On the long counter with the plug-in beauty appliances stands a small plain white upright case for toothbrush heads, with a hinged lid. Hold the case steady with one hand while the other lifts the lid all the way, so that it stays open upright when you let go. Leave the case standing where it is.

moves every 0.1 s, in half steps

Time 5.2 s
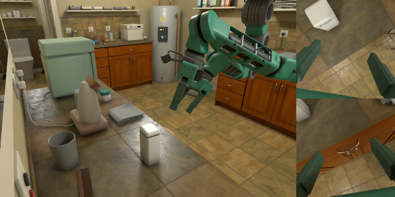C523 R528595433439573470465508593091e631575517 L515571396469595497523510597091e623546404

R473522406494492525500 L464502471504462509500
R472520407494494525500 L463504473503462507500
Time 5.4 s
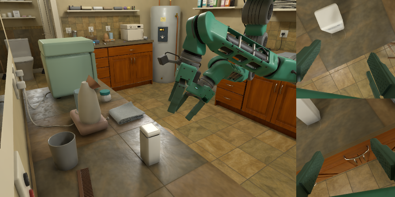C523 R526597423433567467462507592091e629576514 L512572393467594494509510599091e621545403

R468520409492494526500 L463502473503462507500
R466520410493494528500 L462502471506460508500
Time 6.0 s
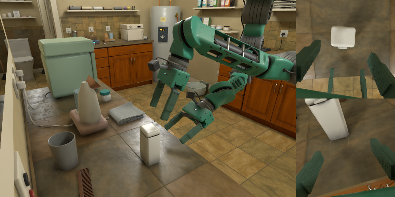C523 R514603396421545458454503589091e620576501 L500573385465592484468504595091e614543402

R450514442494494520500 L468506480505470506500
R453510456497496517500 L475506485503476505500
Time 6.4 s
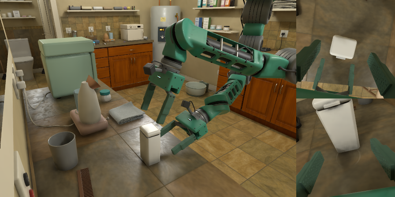C523 R506604387418535455452501588091e614574492 L496574382464591481453500588091e610540402

R488504497500498504500 L496502495501496502500
hold
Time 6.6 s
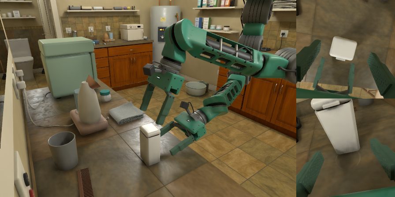C523 R505605387418534454452500587091e613574492 L495574382464591481452500588091e609540402

hold
hold
R492500497 L504502503
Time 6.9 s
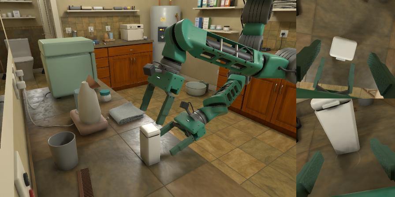C523 R505605387418534454451500587091e613574492 L496574382464591481452500588091e609540402

R482500491499502503500 L509508505
R470502483496502506500 L512516507
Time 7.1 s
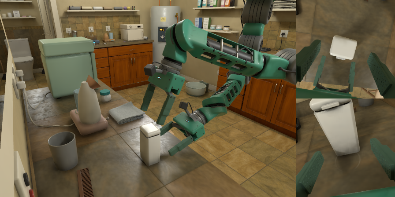C523 R504605386417534455452500588091e612573491 L496575382464591481452500588091e610541402

R463504478496502506490 L514522507499500503500
R460506477498502505500 L512526506497502504500
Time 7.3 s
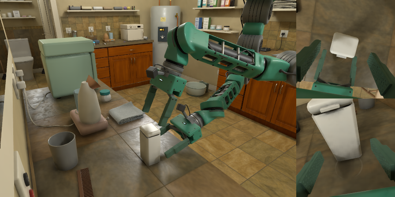C523 R500605384416531455452500588091e609571487 L498577383463591480452500588091e612543402

R461504479497502504487 L510530502499502503492
R470506483 L504528500499502503500
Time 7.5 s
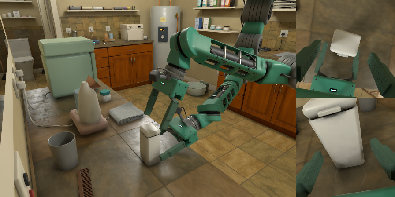C523 R496606381416529455453500588091e606569484 L499580383462590480453500588091e614546403

R477504489 L500526500499502503488
R486504493 L497522499
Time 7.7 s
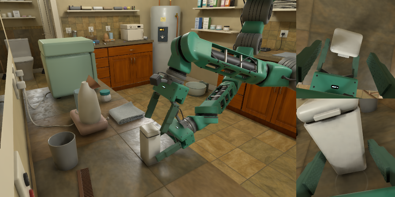C523 R493606380415529455453500588078e604567482 L499583383461590480454500589085e615547403

R491504495500500500468 L495518498500500500493
L495514498
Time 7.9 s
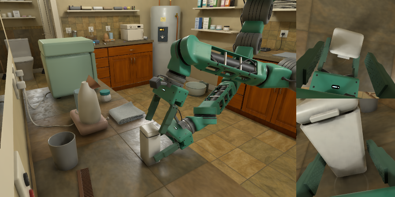C523 R492606380415529455453500588074e603567481 L498584383461590480454500589078e615548403

L496512497
R500500500 L497508499
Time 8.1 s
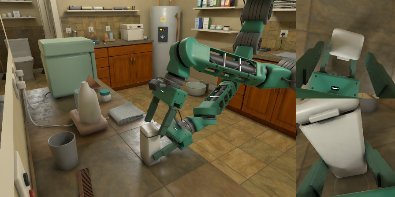C523 R492607380415529455453500588060e603567480 L498586383461590480454500589078e615548402

L497504499500500500478
R501504502
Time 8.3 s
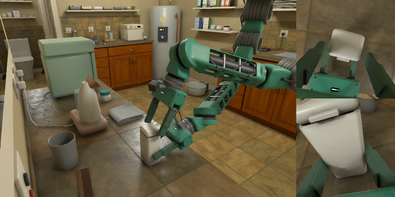C523 R492607379415529455453500588060e603566480 L498586383461590480453500589073e615548402

R501506502
hold
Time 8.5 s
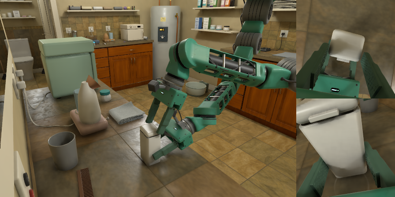C523 R492607380415529455453500588060e603567481 L498586382462590480453500588060e614548402

hold
R503506501 L500496500
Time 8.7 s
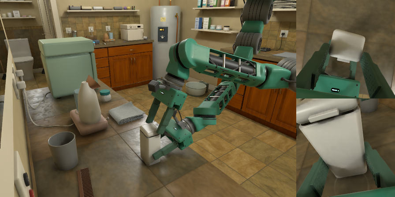C523 R492607380415529455453500588060e603567481 L498586382461590480453500588059e615548402

L497490499
L492478497
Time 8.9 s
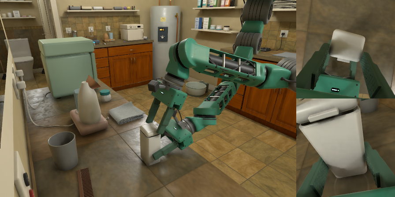C523 R492607380415529455453501588060e603567481 L498586382462590480453500589059e614547402

L484468494499500503500
L475460490498500505500
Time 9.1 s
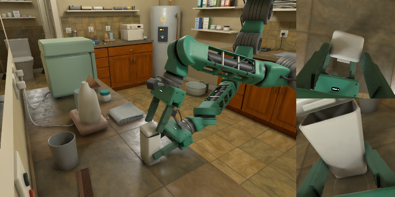C523 R492607379416529455453500588060e603567480 L496584382462590480454501589060e613545402

L472466487
L468474484500500504500
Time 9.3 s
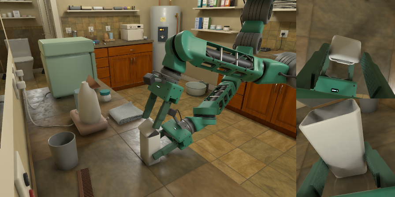C523 R492607380416529455453501588060e603567481 L494580381461590480454500589060e610543401

L466480480498498505500
L465488483
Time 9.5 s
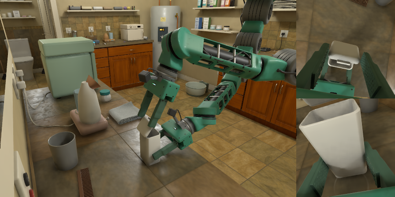C523 R492607380415529455453500588060e603567481 L490578379461589479454500589060e608540401

L465496483498500505500
L468500484
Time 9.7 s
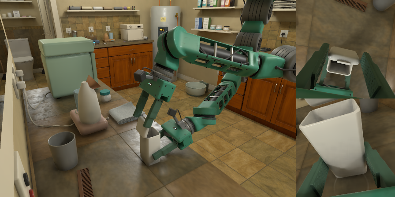C523 R492607380416529455453500588060e603567481 L487577377460589479454500589060e605537400

L476504487
L485506492
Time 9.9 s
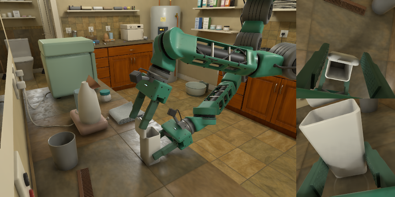C523 R492607380415529455453500588060e603566480 L484578375459589479454500589060e603535399

L491504495
L495502498
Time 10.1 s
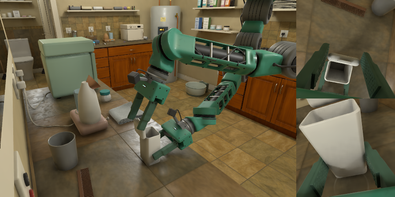C523 R492607379416529455453500588060e602566480 L483578375459589478454500589059e603534399

hold
L497502499
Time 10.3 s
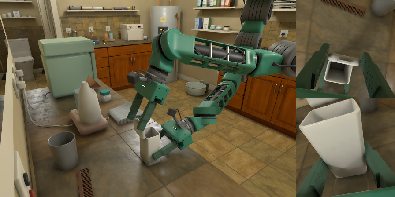C523 R492607379416530455453500588060e602566480 L483578375459589478454500589059e602534399

L497502499499498503500
hold
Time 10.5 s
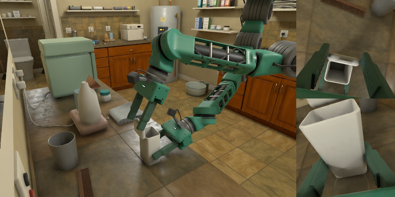C523 R492607379416530455453500588060e602566480 L483578375459589478454500589059e603534399

hold
L500500500500500500500
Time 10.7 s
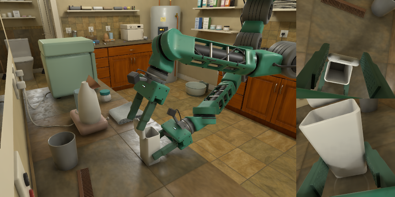C523 R492607379416530455453500588060e602566480 L483578375459588478454500589059e603534399

hold
hold
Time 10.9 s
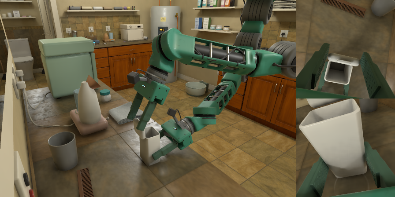C523 R492607379416530455453500589060e602566480 L483578375459588478454500589059e603534399

hold
L500500500
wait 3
L500500500500500500523
hold
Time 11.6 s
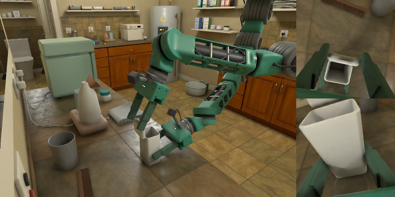C523 R492607379415529455453500588060e602566480 L483578375459588478454500589059e603534399

hold
hold
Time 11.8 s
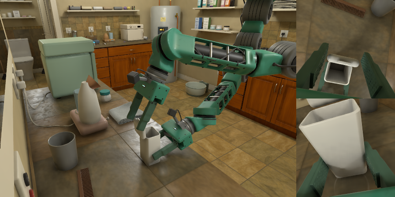C523 R492607379415529455453500588060e603567480 L483578375459588478454500589066e603534399

hold
hold
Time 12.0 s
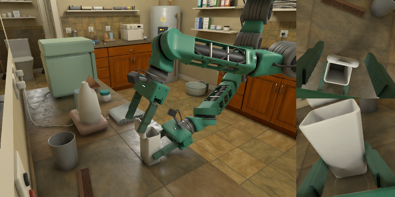C523 R492607379415529455453500588060e603567480 L483578375459588478454500589082e603534399

R503506501502500499529
L504496500
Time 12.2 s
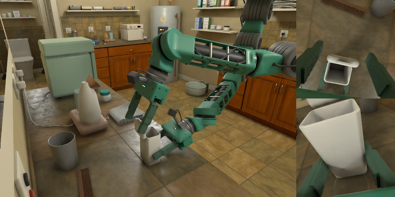C523 R492607379415529455453500588060e603567480 L483578375459588478454500589082e603534399

L507490501501498502500
L513478505
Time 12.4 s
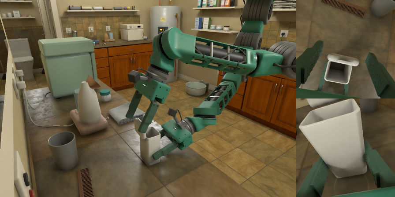C523 R492607379415529455453500588060e603566480 L484577375458588478453500589082e603535399

R505506502 L520470510500500500500
R512500506 L525460515
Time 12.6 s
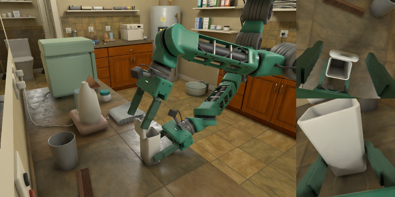C523 R493608380415529455453500588072e603567481 L486574376458588478453500588082e605536400

R522494509501500497500 L530454517
R541490521502500495500 L538452520501500497500
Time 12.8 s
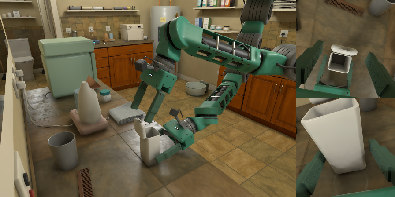C523 R495607381416530455453500588089e605568482 L489569377458588478453500589082e606537400

R558484530502500495500 L544450523502500495500
R573478538504500494500 L547450524
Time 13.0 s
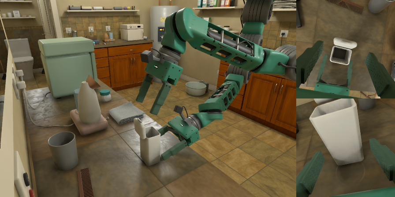C523 R500605384416532456453500588089e609571487 L493564380459589479454500589082e608537401

R582472543506500493500 L550452527502500495500
R584466542503500492500 L554456525502500495500
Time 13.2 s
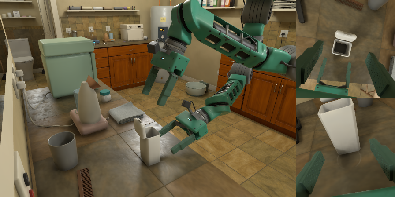C523 R509603388417535456453500588089e615574493 L498559383460589479454500589082e611538402

R580468542503500492500 L552458526502500495500
R568468536504500494500 L547466524502500495500
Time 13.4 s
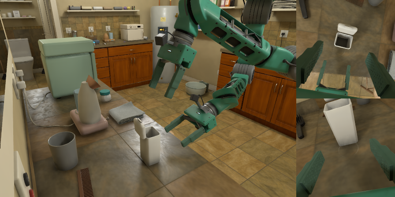C523 R517599392418538456453500588089e620576500 L503555385461590480454500589082e613538403

R556472529 L539474521502498495500
R538480520501502497500 L529480515503498496500
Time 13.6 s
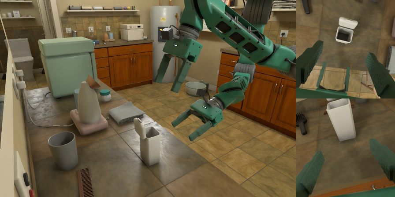C523 R523596396419540457453500588089e623577504 L508552388463591480453500588082e615538404

R523488511501502497500 L520488510
R509494505 L509494505501500497500
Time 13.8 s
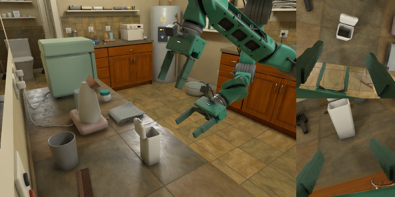C523 R526595397419541457453500588089e625577506 L510550389463591481453500588082e616539404

L503498501
hold
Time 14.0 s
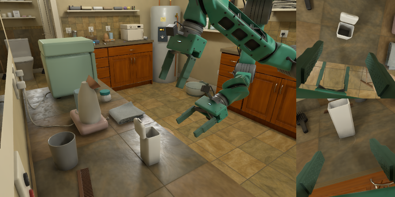C523 R526595397419541457453500588089e625577506 L510550389464591481453500588082e616538404

hold
hold
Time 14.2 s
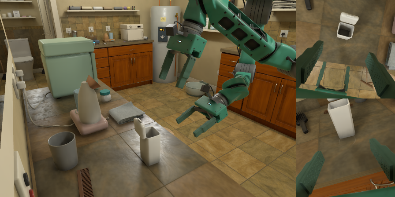C523 R526595397419541457453500588089e625577506 L510550389464591481453500588082e616538404

hold
hold
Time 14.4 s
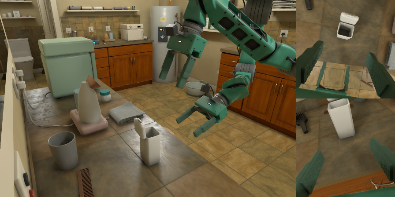C523 R526595397419541457453500589089e625577506 L510550389464591481453500588082e616538404

hold
hold
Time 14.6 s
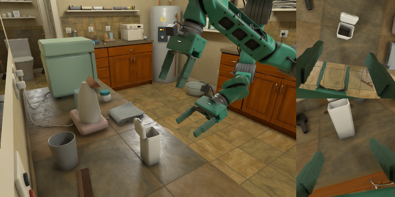C523 R526595397419541457453500589089e625577506 L510550389464591481453500588082e616538404

hold
hold
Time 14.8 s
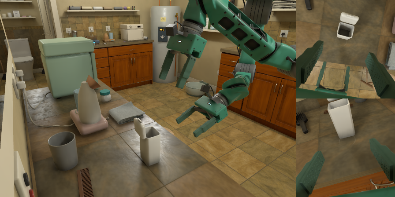C523 R526595397419541457453500589089e625577506 L510550389464591481453500588082e616538404

done
